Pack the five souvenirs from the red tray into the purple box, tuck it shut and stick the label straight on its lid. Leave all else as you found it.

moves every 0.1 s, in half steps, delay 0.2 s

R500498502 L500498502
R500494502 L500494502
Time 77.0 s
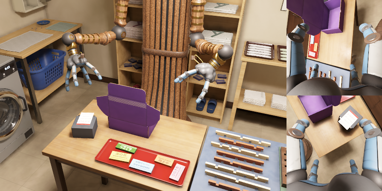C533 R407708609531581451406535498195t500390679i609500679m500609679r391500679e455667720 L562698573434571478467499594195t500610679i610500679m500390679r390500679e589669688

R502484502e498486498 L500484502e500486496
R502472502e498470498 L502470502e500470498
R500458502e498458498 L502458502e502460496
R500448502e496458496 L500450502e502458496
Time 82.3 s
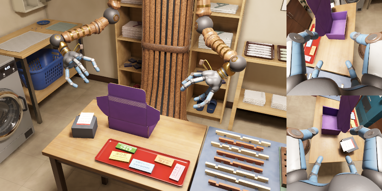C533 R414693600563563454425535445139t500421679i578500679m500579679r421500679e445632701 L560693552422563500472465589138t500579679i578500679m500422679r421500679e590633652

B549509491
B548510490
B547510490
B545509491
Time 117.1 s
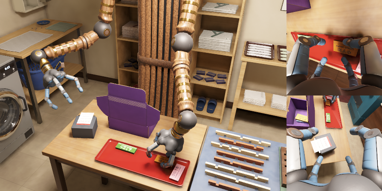C533 R397699556559563450421535450139t500421679i578500679m500579679r421500679e437639655 L518743493461590518588530538083t500552678i551500678m500449678r449500678e548628572

L496498489
L497498493
L501500504t500501500
L504504511
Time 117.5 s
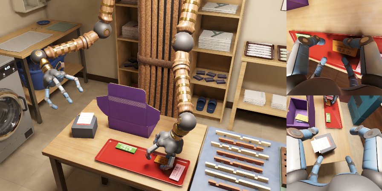C533 R397699556559563450421535450139t500421679i578500679m500579679r421500679e437639655 L518744491461591517588530538086t500553679i553500678m500447679r447500679e548626569

L506508511
L503508506
hold
hold
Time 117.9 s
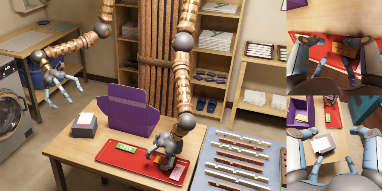C533 R397699556559563450421535450139t500421679i578500679m500579679r421500679e437639655 L518745492461591517588530538087t500554679i553500678m500447679r446500679e548627569

hold
Rt500505500i495500500m500495500r505500500 L504502501t500495500i496500500m500506499r505500500
Rt500511500i490500500m500490500r510500500 L506502501t500490500i490500500m500511499r510500500
Rt500511500i489500500m500488500r512500500 L506502501t500489500i489500500m500512499r511500500
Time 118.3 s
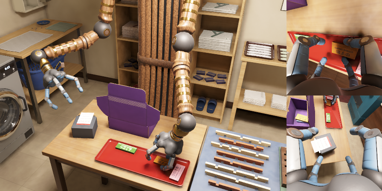C533 R397699556559563450421535450138t500421679i578500679m500579679r421500679e437639654 L518746492462591518588530538087t500553679i553500678m500447679r447500679e548626569

Rt500511500i488500500m500488500r512500500 L506502499t500489500i489500500m500511500r512500500
Rt500511500i488500500m500488500r512500500 L506500499t500500499i499500500m500501500r502501499
Rt500512500i488500500m500488500r512500500 L506500501t500498498i497500498m500503498r507503497
Rt500513500i488500500m500488500r512500500 Lt500495497i493500496m500507496r512504495
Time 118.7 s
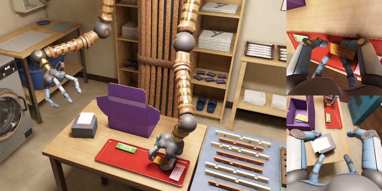C533 R397699556559563450421535450112t500434679i566500679m500566679r434500679e437639655 L519746492462591517588530538063t500542679i541500678m500460678r455498680e549626568

R504498499500498502500t500512500i488500500m500488500r512500500 L502494502t500492497i490500496m500510496r514503495
R518502488498492509500t500504499i494500499m500495499r505500499 L502466502t500491498i491500497m500509497r514504496
R532508477492484514500t500502500i498500500m500498500r502500500 L505438505t500490498
R538510476491480516500t500502500i498500500m500498500r502500500 L515434524500494498500r510508497
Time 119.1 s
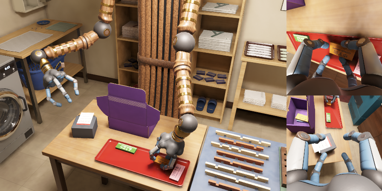C533 R397700555559564450421534449083t500449679i552500679m500552679r448500679e437639654 L519745491461591517588530538057t500543678i535500675m500467675r459496677e549626567

R536508477493480518500t500507499i493500499m500493499r507500499 L525444542497488496500t500491497r510510497
R536508477493482518500t500502500i497500500m500497500r503500500 L531456555497486496500
R536508475491482518500 L539472564497484496500
R538510474491482518500 L544486567497482496500
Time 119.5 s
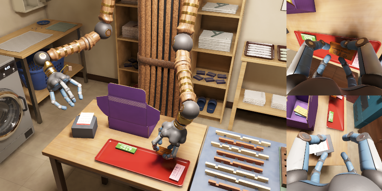C533 R404702550558568455426522437075t500453679i547500679m500548679r452500679e438639653 L523733497463592513586528542052t500542678i531500674m500470674r459495678e550634584

R538508474493482518500 L542492569497480496500
R538508474493482518500 L533490567496476499500r511511496
R535508473491482518500 L530490568498474498500
R539512472492478520500 L522488571498470498500
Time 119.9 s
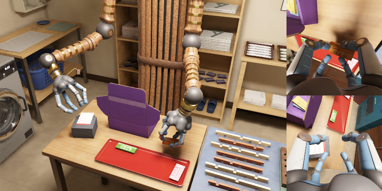C533 R413705543554574460435507424076t500452679i547500679m500548679r452500679e441639652 L532729513466594504579526555052t500542678i531500674m500470674r459495678e572642611

R545512469490476522500 L514486573498464498500
R548512464490476522500 L508486570500462500500
R552514465490474522500 L500486565500464502500
R552516463490474524500 L495486560500464502500r510512496
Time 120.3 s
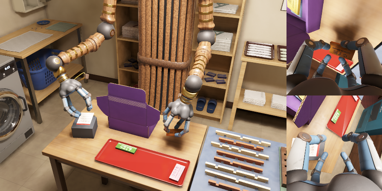C533 R421708537550579463447494415076t500452679i547500679m500548679r452500679e442639650 L535726525468595495566526571052t500542678i531500674m500470674r459496678e590641624

R556516463490476524500 L491486557500464502500
R560516464490476522500 L486486554500464502500
R564518463490474522500 L484488552500464502500
R570520460490474522500 L477488549498464502500
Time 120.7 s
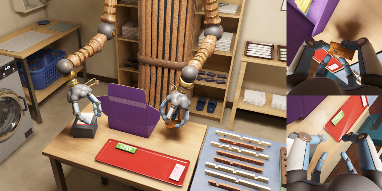C533 R433712529542584467467480408076t500452679i547500679m500548679r452500679e443639648 L534724538470595486543526586052t500542678i531500674m500470674r458497678e602637636

R575522459490474522500 L468490547498464502500
R581522458490474522500 L458492547499464504500
R589524456492474520500 L450494544499464504500
R592526458493476518500e491486455 L439496542499464504500
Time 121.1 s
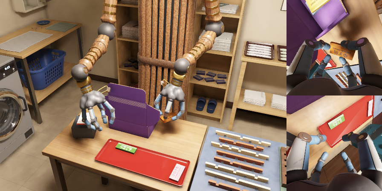C533 R451718518533589469494469405076t500452679i547500679m500548679r452500679e445638641 L527721549474594477514527595052t500542678i531500674m500470674r458497678e605634648

R592526460495480515500 L426498539499464504500
R592526462496482513500 L411500534499464504500
R594526461496482513500 L402504529497466507500
R593526464496484511500 L395504525497468507500
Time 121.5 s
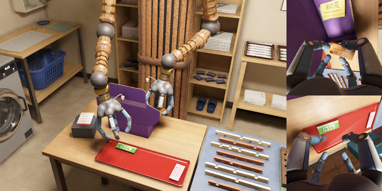C533 R471724509527592471514467407076t500452679i547500679m500548679r452500679e444634630 L511721557479593469486528595052t500542678i531500674m500470674r458497678e598635651

R593524464498484509500 L397506524497470507500
R583520467500486508500 L409504522497474505500
R568516474498488509500 L424504519497478505500
R544510485 L451502512499488504500
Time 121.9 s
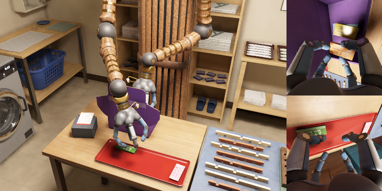C533 R490730500523594473528467410076t500452679i547500679m500548679r452500679e448628614 L489722561483591462464530588052t500542678i531500674m500470674r458498678e586639645

R520502496 L481500508500496502500
R504498501500500500500
L501498504500500502500
hold
